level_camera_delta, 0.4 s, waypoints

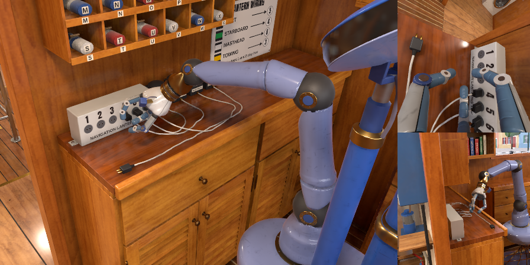R -180 592 948, -73 68 2, -30 -35 89, 36, tips 0 -26 146, 22 13 147, -22 13 146. Base. Camera 691, 2 55 84, 100 -4 0

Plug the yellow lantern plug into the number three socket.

R504501447501448495499t500500500i500499499m500500500
